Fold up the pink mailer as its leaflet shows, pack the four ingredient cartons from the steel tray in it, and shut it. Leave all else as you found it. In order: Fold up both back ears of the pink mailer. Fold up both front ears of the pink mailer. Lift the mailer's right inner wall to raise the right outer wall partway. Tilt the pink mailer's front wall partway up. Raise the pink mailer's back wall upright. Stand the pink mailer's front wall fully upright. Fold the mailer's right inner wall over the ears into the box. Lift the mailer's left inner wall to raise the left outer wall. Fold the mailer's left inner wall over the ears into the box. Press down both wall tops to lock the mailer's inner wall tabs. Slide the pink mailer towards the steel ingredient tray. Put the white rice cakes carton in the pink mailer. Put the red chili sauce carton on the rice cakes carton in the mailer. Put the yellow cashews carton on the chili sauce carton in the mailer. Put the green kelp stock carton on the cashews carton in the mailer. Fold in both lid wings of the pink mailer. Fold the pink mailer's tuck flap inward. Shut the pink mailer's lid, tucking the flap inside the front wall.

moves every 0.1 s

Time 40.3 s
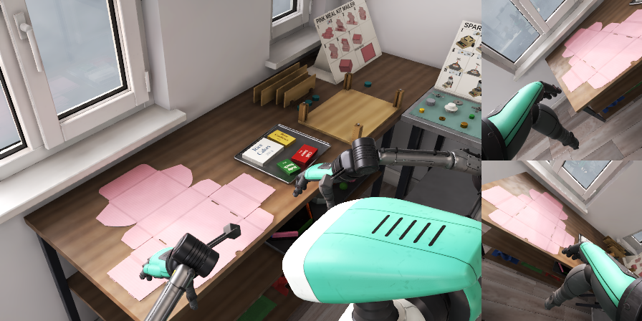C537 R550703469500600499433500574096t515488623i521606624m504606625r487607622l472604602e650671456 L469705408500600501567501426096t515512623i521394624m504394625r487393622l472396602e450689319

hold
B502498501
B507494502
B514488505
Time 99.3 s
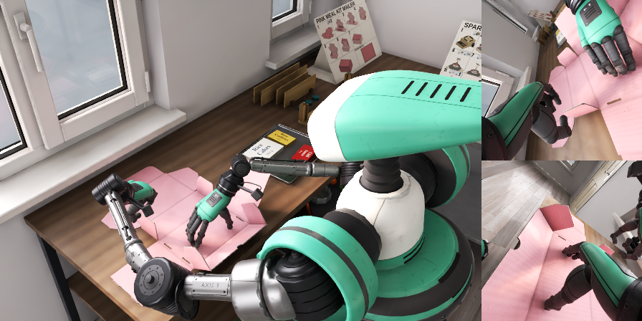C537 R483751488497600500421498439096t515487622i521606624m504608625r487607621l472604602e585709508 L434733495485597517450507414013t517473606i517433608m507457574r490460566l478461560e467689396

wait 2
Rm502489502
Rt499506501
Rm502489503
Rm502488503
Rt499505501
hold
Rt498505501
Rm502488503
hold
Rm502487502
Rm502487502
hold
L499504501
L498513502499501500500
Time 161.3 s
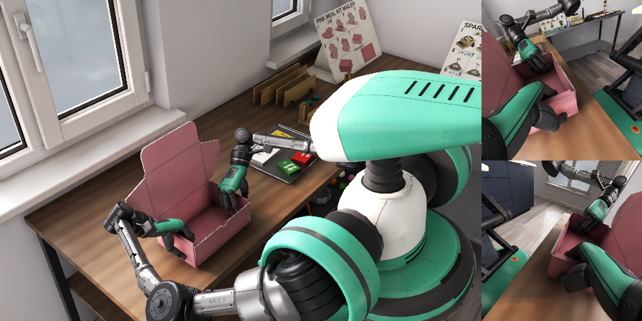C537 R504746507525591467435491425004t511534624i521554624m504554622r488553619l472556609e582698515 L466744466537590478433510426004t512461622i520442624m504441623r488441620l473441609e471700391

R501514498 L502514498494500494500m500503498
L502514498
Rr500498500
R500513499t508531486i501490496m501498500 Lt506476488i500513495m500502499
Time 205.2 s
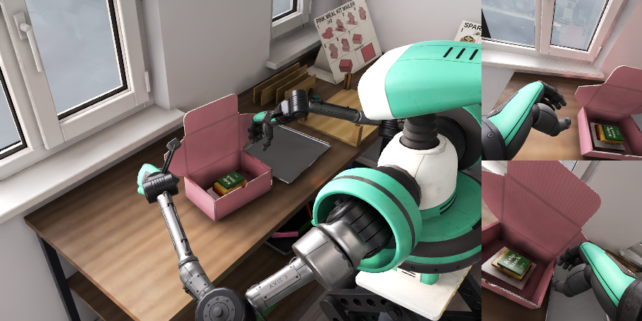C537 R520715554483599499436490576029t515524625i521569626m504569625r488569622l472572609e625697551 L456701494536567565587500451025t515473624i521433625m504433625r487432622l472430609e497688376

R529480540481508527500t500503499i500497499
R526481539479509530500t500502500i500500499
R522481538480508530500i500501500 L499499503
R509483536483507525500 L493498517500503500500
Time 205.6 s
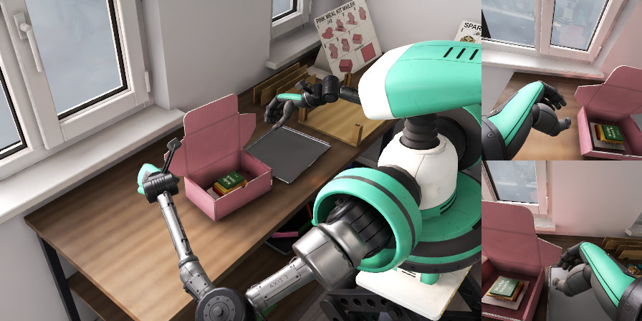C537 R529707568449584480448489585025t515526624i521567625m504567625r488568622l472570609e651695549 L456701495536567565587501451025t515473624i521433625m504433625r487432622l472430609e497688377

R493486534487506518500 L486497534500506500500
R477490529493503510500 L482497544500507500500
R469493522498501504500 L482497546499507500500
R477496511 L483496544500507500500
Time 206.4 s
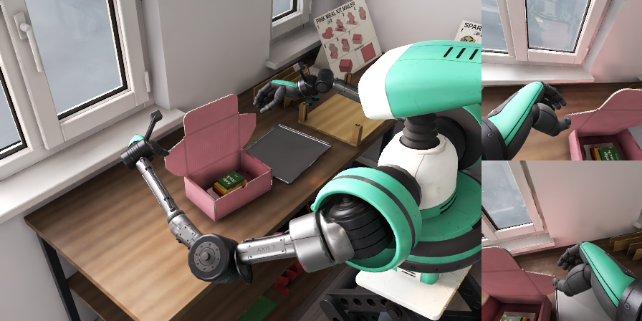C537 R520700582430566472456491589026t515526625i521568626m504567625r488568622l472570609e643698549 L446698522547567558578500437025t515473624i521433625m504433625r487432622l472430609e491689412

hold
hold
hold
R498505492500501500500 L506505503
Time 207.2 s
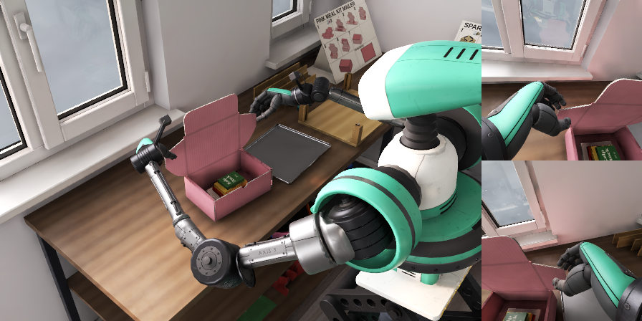C537 R516705576430566473457491590025t515527625i521567626m504567626r488567622l472569609e640702547 L452703525546567558578500438024t515473624i521433625m504434625r487433622l472431609e493692412

R496504497i500494500m500500499r500494500l500495500 L504503502m500505500l500505500
Rt500505500i500494500m500502500r500494500l500495500 L501500500500501500500t500496500i500505500m500505500r500506500l500505500
Rt500505500i500494500r500497500l500495500 Lt500496500i500505500m500505500r500503500l500505500
Rt500505500i500494500r500500499l500495500 L500499500t500496500i500505500m500505500r501500500l500505500
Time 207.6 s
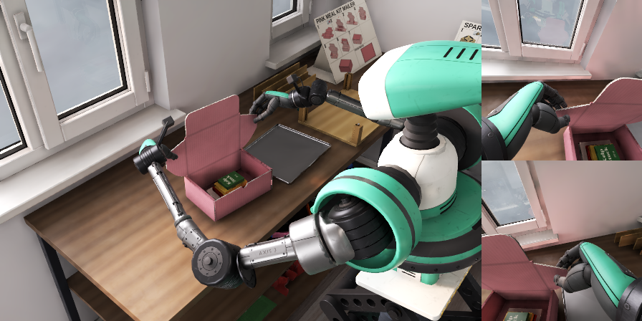C537 R515707576430566473457491590014t515534625i521559626m504567625r487560622l472562609e639702547 L453704526547567558578500437012t515467624i521440625m504440625r487440622l472438609e493693412

Rt500505500i500494500l500495500 Lt500496500i500505500m500505500l500505500
Rt500505500i500497500l500495500 Lt500496500i500505500m500505500l500505500
Rt500505500i500500499l500495500 Lt500496500i500505500m500505500l501505500
Rt500502499i500497499m500499500l500499500 Lt500496500i500505500m500501500l501504500
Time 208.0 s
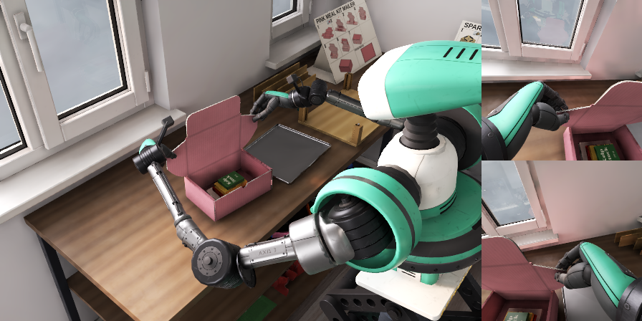C537 R515707576430566473457491590006t515540625i521556626m504567626r487561621l472556609e639702547 L452704526547567558578500437002t515463625i521446626m504445626r488439622l472444609e493693412

Rt501508497i499493498m500497499 Lt500496499i500502499m500502499r500501499l500505500
Rt501514494i499488496m500495498r500499500 Lt501489495i500505497m500504497r500502499
Rt502518492i499487495m500495498r500498500 Lt502482492i499508495m500506496r500502499l500502500
Rt502516493 Lt502482492i499508496
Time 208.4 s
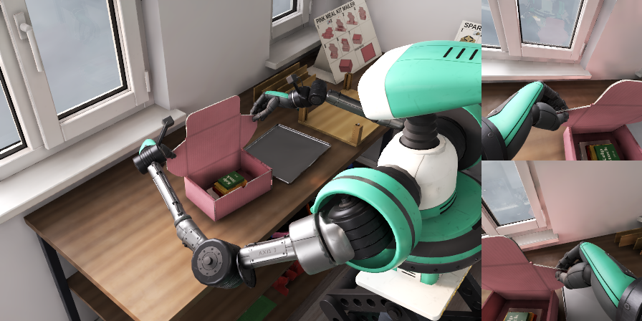C537 R515707576430566473457491590001t515543623i521555626m504562624r487560621l472556609e639702547 L453704526547567558578500437000t515461624i521448624m504445625r488440621l472449609e493693412

R501499500i499486495m500498500r500498500l500499500 Lt502483493m501507497
Lt502484494
R502499499500502500500t502515494i498485494r500498499 L500499498500497500500
R504501492500513500500t502516494i498485494m500499500r500498499l500499500 L505500494500486500500
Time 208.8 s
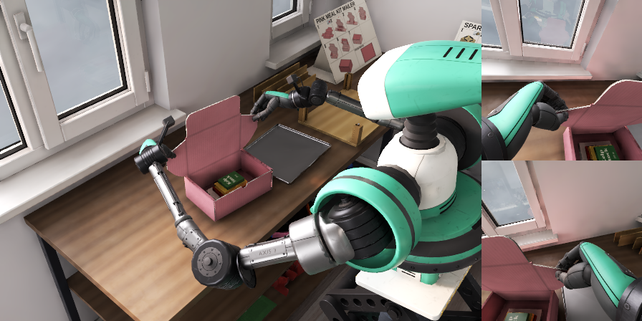C537 R515707576429566475459491591000t515543623i520554626m504560624r487559621l472555609e639703547 L453705526545567559580500440000t515460623i520448624m504445625r488441621l472449609e493693412

R507502486500526499500e493520485 L511501490499474500500
R508502479500533499500 L519501488499468500500
R506502476500534500500 L523501490500467500500
R500501476499533501500 L524499496501468500500
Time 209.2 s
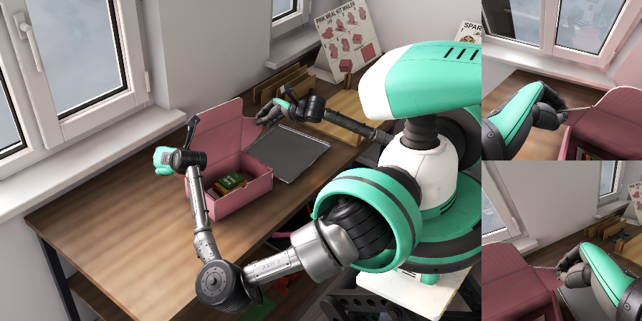C537 R518707569426566509503491600000t514544623i521555626m504561624r487559621l472555609e633712539 L459705521514568572598500480000t514460623i520448624m504444626r488440621l472449609e495697402

R495501476499531501500m501497499 L524498502501469500500
R490500476499528500500e450509479 L525497506501472500500
R488501475500524499500i499483493 L526498508501475500500
R487503476500520499500 L525499509500480499500e510508534
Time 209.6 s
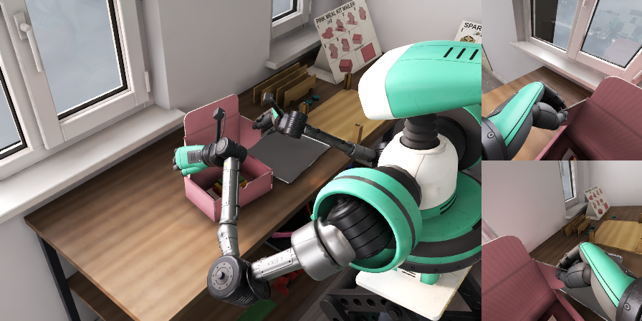C537 R515706561434566536541491591000t516544623i520556627m505559624r487557620l472555609e614717531 L467705523485566573598501519000t516459623i520446625m504447625r488441621l472449609e501705411

R488505477500516499500t501514494i499483493m500500499 L523501509500484499500i500511496e508505529
R495510478 L521506501
R504516478499502499500 L520512493499497500500
R510520480499500499500 L518516487m500503498
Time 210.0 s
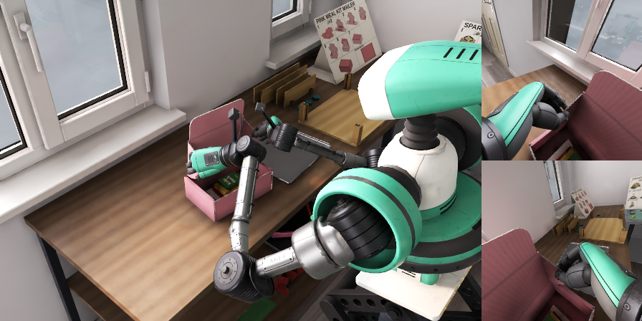C537 R515709553438565544551491585000t517543624i519556627m505559623r487557620l472555609e606718525 L474708521477566571595501531000t517460624i522445625m504449624r488441621l472449609e504708416

R511523483 L516519487
R511523487 L512520488
R510523490t499515494i501483494m500500501 L508520489
R508519494 L505517492t499483493m500501500
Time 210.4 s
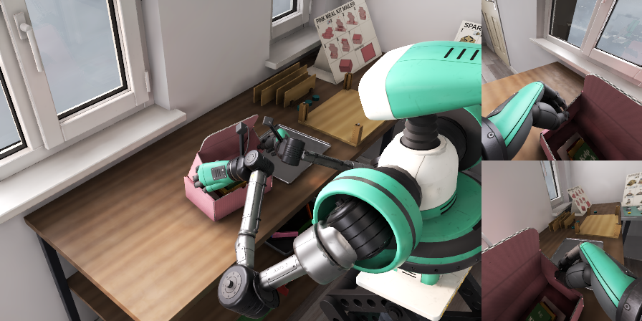C537 R520716548438565544551491585001t518542624i522556627m505559623r487557620l472555609e612722522 L478715515476566571595501531000t517460624i522446625m504449624r488441621l472449609e506711409

R505515497e510502501 L503513495t499487495i499509497
R502510500t496517493 L501508499t500496499i499503499m500501500
R501506501 L500505501499501499500t500501500i500499500m500500499r500499500
Lt500501500i500498500m500499499r500498500l500498500
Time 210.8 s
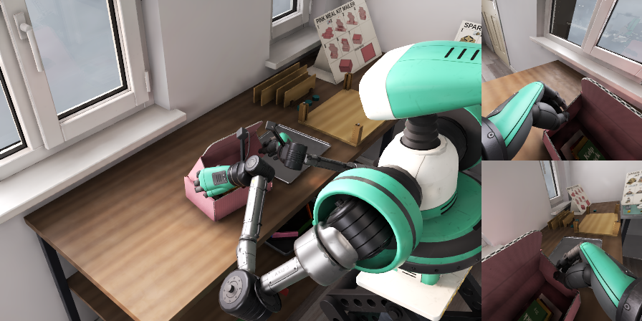C537 R521718547438565544551492585002t518539625i523554626m505559624r487557620l472555609e615722522 L479717514477566571595501530001t517462624i522444626m504448624r488440621l472449609e507712406

Rt496520492i497487495 Lt500501500i500498500m500498500r500497500l500497500
Lt500502500i500498500m500497500r500497500l500497500
L500500501t500506500i500494500m500493501r500494500l500494500
Lt499509500i500491500m500490501r500492501l500490500
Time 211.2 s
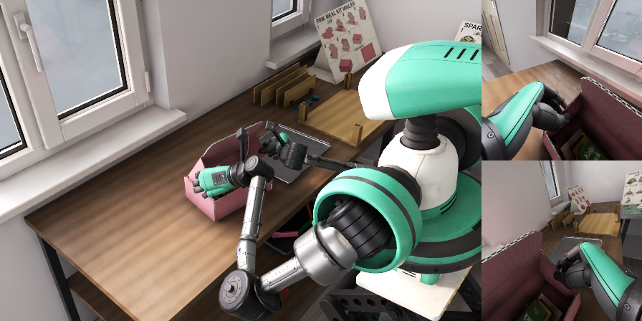C537 R521718547438565544551492585002t518540625i523554626m505559624r487557620l472555609e615722522 L479717514478567571596500530010t517466624i522440625m504442624r488435621l472443609e507712406

Lt499506500i500493500m500491501r500495501
Lt499503500r500499501l500492500
Lt499501500i499499500r500502500l500494500
Lr500503500
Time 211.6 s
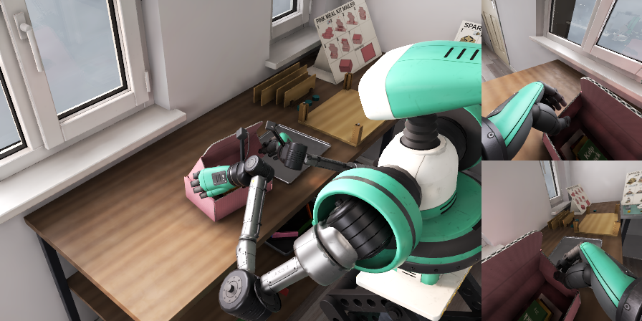C537 R521718547438565544551492585002t518540625i523554626m505559624r487557620l472555609e615722522 L479717514478567571596500530021t515471624i521434625m504435625r488432622l472434609e507712407

L501498499t500503500i500498500m500497500r499500500l500496500
L506487490t500508500i500493500m500492500r500494500l500492500e495496493
Rt495519492 L508476479t500513500i500488500m500487500r500489500l500487500
L492479470500501500500t500516500i500484500m500484500r500485500l501486500
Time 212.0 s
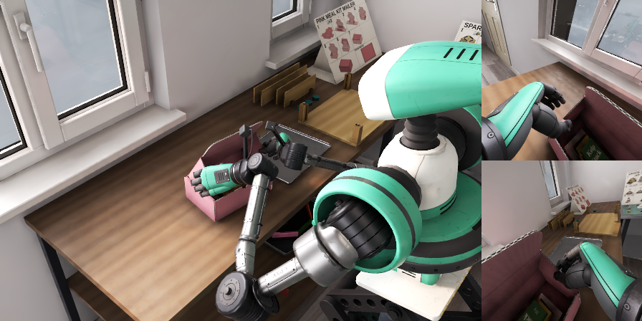C537 R521718547438565544551492586002t518540625i523554626m505559624r487557620l472555609e615723522 L481711508478567571596500529042t515481624i521425626m504424625r488425622l472421609e505710404

L473491467501504501500t500518500i500483500m500483500r500483500l501487500
L468501479506514505500t500518500i500483500m500483500r500483500l501488498e495479444
L476505495510524509500t500517500i500485500m500484500r500483500l500488496e498475444
L486507506512530510500i500490500l499489496e500476454
